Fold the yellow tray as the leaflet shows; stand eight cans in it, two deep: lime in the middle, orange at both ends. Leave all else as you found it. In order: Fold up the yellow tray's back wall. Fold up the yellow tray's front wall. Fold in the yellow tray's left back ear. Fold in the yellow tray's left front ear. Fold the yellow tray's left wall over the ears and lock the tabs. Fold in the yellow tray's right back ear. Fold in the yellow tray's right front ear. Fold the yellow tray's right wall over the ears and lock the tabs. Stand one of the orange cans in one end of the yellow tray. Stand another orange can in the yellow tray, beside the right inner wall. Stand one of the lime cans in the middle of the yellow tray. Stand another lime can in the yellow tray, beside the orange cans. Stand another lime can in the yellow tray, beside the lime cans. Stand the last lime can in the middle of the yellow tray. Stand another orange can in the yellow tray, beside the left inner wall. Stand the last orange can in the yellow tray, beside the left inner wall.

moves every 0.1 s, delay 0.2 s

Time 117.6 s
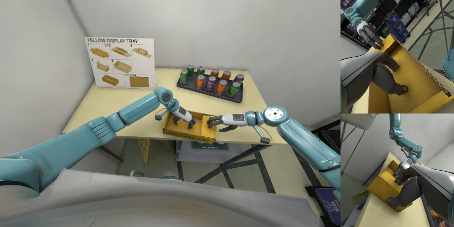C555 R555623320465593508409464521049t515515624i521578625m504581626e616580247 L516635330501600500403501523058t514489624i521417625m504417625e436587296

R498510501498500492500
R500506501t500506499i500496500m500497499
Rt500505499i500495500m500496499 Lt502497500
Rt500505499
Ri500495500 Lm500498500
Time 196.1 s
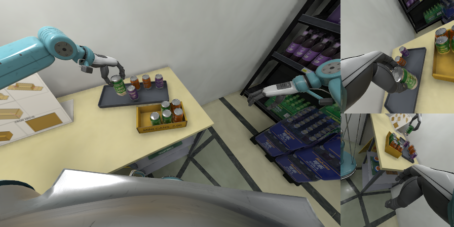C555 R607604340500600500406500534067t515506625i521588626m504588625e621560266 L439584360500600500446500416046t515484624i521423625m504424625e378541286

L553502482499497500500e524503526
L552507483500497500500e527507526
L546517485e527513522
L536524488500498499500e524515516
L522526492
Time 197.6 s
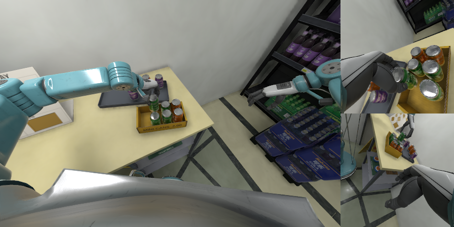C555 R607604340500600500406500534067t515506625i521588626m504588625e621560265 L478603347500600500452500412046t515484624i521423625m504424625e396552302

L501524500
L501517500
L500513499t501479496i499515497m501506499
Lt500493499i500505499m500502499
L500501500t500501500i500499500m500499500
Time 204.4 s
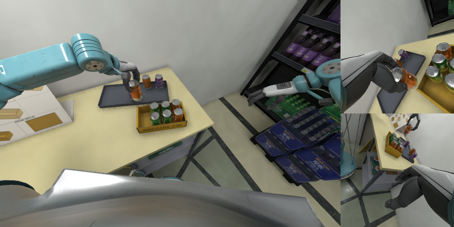C555 R607604340500600500406500534067t515506625i521588626m504588625e621560265 L459584350500600501472501404045t515483624i521423625m504423625e385543295

L512524465499503499500e500510497
L508526478e500512497
L503524490e502510498
L501515497
hold
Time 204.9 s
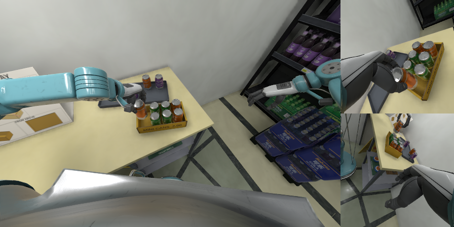C555 R607604340500600500406500534067t515506625i521588626m504588625e621560266 L465594329500600500465500406045t515483624i521423625m504423625e384548293

hold
hold
L501508500
L501519500
L500529500
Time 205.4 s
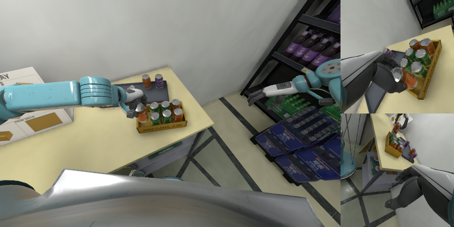C555 R607603340500600500406500534067t515506625i521588626m504588625e621560265 L466597329501600500465500406045t515483624i521423625m504423625e384549292

L500533500
L500530500
L500524500
L500518500
L500513500t502480496i499514498m500508498
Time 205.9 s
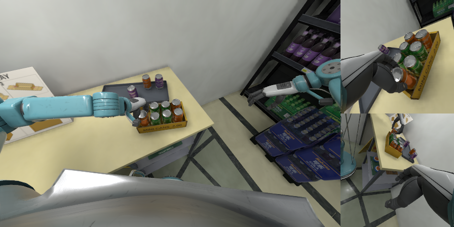C555 R607603340500600500406500534067t515506625i521588626m504588625e621560265 L466611329501600500465500406045t515483624i522423625m504423625e385556291

Lt501493499i500505499m500503499
Lt500501500i500499500m500499500
Lt500501500m500498500
L500499500t500501500i500498500m500498500
Lt500502500i500498500m500497500
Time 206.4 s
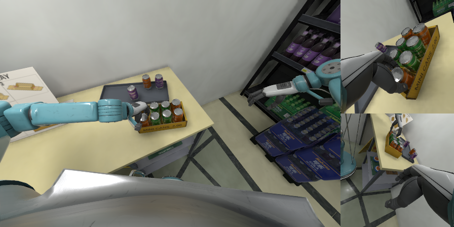C555 R607604340500600500406500534067t515506625i521588626m504588625e621560266 L466617329501600500465500406048t515485624i522422625m504422625e386559290

Lt500506500i500494500m500495500
Lt500506500i500494500m500495500
Lt500504500i500496500
Lt500501500
L500493500
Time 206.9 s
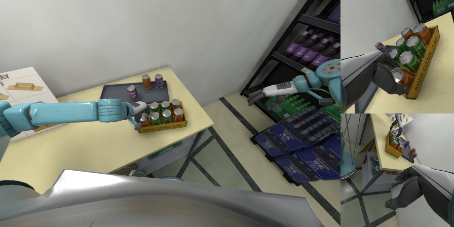C555 R607604340500600500406500534067t515506625i521588626m504588625e621560265 L466617329501600500465500406060t515491624i522416625m504417625e386558290

L500481500
L500468503t500503500i499496500m501496500e498483506
L499460510e499478508
L498465524500497501500t500503500e503481511
L497480541500494500500i500499500
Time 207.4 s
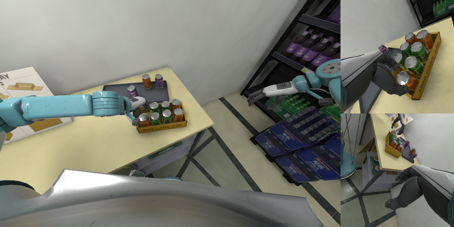C555 R607603340500600500406500534067t515506625i521588626m504588625e621560266 L466607330501600500465500406064t515492624i521414625m504414625e385555291

L496493552500492500500
L496498557500492500500
L496500557500492500500
L496501557501492500500e522498518
L496501556501492500500
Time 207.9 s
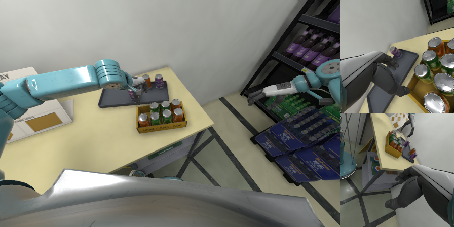C555 R607604340500600500406500534067t515506625i521588626m504588625e621560265 L464600353500600499476499403068t515494624i521412625m505412625e390550298

L496500557501492500500
L496501557501492500500
L496501557501492500500
L496503555501492500500
L496505553501492501500
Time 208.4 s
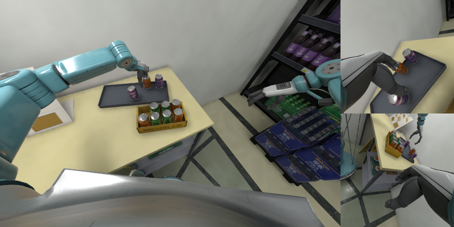C555 R607604340500600500406500534067t515506625i521588626m504588625e621560266 L462600383501600499490499400068t515494624i521412625m505412625e404550308

L497510545501493501500
L498516530
L499518516
L499512507
hold
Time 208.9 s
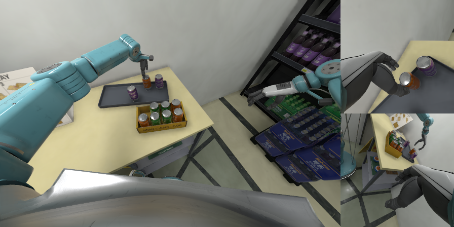C555 R607604340500600500406500534067t515506625i521588626m504588625e621560265 L460605405501600499501499400068t515494624i521412625m505412625e426550316

hold
hold
L499507500
L499513500
L499517500
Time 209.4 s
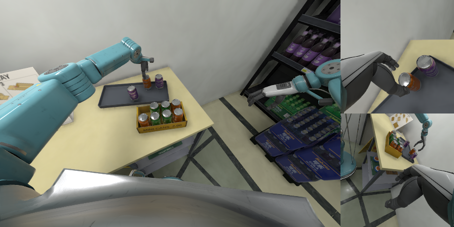C555 R607604340500600500406500534067t515506625i521588626m504588625e621560266 L460607406500600500501500400068t515494624i521412625m505412625e429551316

L500518500t500497500i500503500m500503500
L500517500t500491500i500508500m500508500
L500514500t500488500i500512500m500512500
L500508500t500489500i500512500m500512500
Lt500502500i500512500m500512500
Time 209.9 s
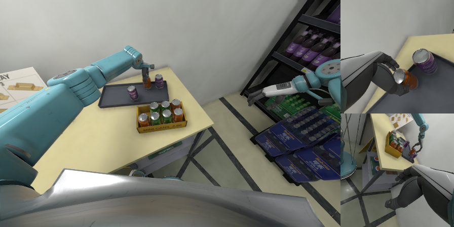C555 R607604340500600500406500534067t515506625i521588626m504588625e621560266 L460616406500600500501500400058t515490624i521417625m505417625e432554315

Lt500496499i500503499m500500499
Lt501483498i500507499m500501499
Lt502470494i500509497m500501498
Li499513498m500505499
Lt502473494i499518496m500510498
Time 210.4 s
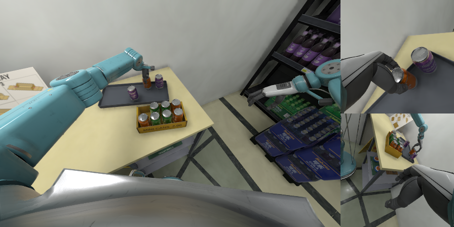C555 R607604340500600500406500534067t515506625i521588626m504588625e621560266 L460617406500600500501500400047t515485624i521423625m504423625e433555315

L500494500t502475494i499520496m500512497
L500483500e490490502
L500468499500502500500
L501455494500506500500
L501454484500510499500
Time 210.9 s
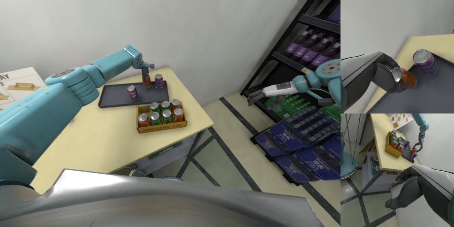C555 R607604339500600500406500534067t515506625i521588626m504588625e621560265 L460612406500600500500500400045t515483624i521423625m504423625e431553315

L502463469500512500500
L502476456500513500500
L502489448500512500500e453498481
L502498445499511500500e458499479
L503500445499511500500e464500479
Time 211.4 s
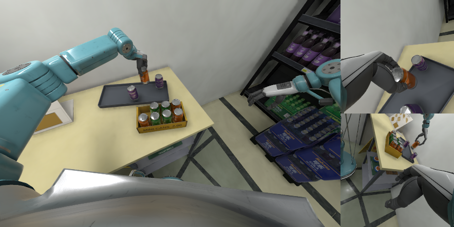C555 R607604340500600500406500534067t515506625i521588626m504588625e621560265 L461594391500600501482501402045t515484624i521423625m504423625e412547312

L503501445499511499500e468501479
L503501445499511499500e471501479
L503501445499511500500e476501480
L504501446499510500500i499518496m501509498e478499480
L503504454499509500500e484499484
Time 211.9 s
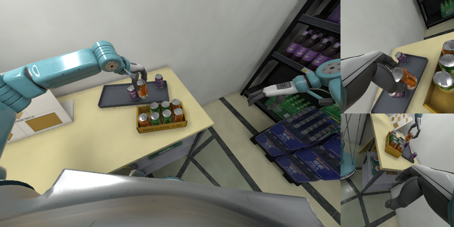C555 R607603339500600500406500534067t515506625i521588626m504588625e621560265 L462594363500600501463501407045t515484624i521423625m504424625e393547301

L502508467499507500500e488501488
L501508481
L501504493
hold
hold
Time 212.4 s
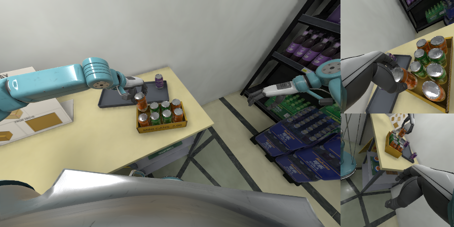C555 R607603339500600500406500534067t515506625i521588626m504588625e621560265 L463597345500600501452501412046t515484624i521423625m505423625e385548293

hold
L500509500
L500519500
L500529499
L500533500
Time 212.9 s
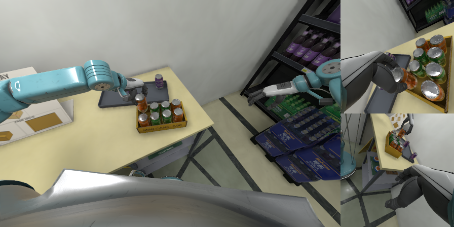C555 R607603340500600500406500534067t515506625i521588626m504588625e621560265 L463600345500600500452500412046t515484624i521423625m505423625e385548293

L500530500
L500524500
L500517500
L500513500t502480496i499514497m500507498
Lt501493499i500505499m500503499
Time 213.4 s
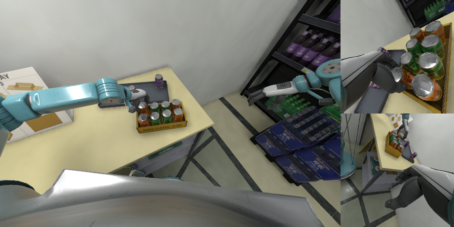C555 R607603339500600500406500534067t515506625i521588626m504588625e621560265 L463615345500600500452500412046t515484624i521423625m505423625e386555292

Lt500501500i500499500m500499500
Lt500501500i500498500m500498500
L500499500t500501500i500498500m500498500
Lt500502500i500498500m500498500
Lt500506500i500495500m500495500
Li500494500m500495500
Lt500504500i500497500
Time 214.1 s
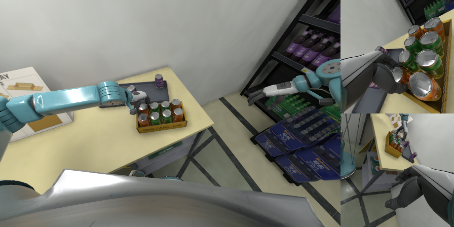C555 R607603340500600500406500534067t515506625i521588626m504588625e621560265 L463617345500600500452500412051t515486624i521420625m504421625e386557292

Lt500501500i500499500
L500495500
L500485500
L499473499
L497464498e494480501
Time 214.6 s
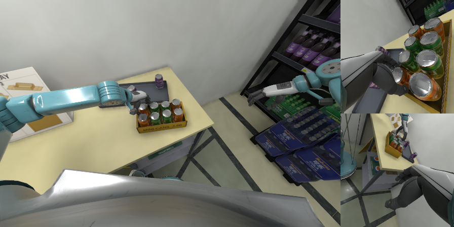C555 R607603340500600500406500534067t515506625i521588626m504588625e621560265 L463616345500600500452500412061t515491624i521416625m504416625e386556292

L490462495t500505500i500495500m500494500
L477466490t500510500i500489500m500489500
L466474484t500514500i500488500m500486500
L460481481i500490500
L459485480
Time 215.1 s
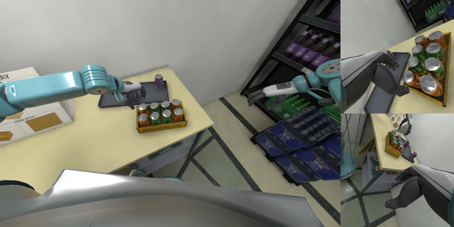C555 R607604340500600500406500534067t515506625i521588626m504588625e621560265 L458599343500600501452501412069t515495624i521411625m504411625e381548289

L460486480m500498500
L465488483
L473490488
L484494493
L493498497
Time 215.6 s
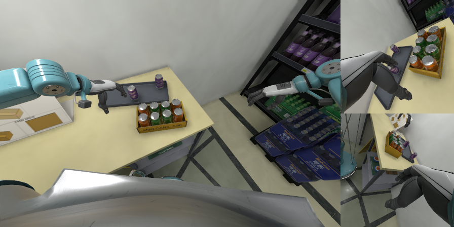C555 R607604340500600500406500534067t515506625i521588626m504588625e621560266 L438591333500600501452501412090t515506624i521401625m504401625e368538268

hold
hold
hold
hold
hold
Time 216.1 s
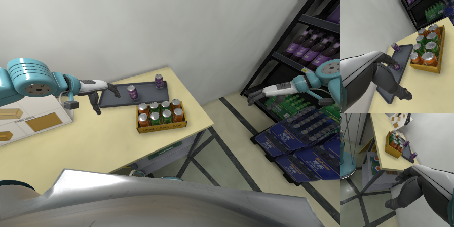C555 R607604340500600500406500534067t515506625i521588626m504588625e621560266 L434589331500600500452500412090t515506624i521401625m504401625e366536263

hold
hold
hold
hold
hold
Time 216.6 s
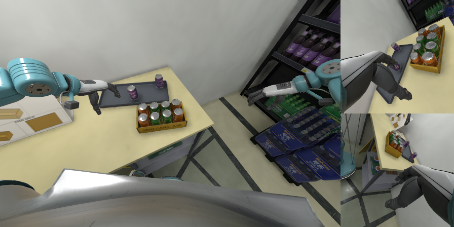C555 R607604340500600500406500534067t515506625i521588626m504588625e621560266 L434589331500600500452500412090t515506624i521401625m504401625e366536263

done
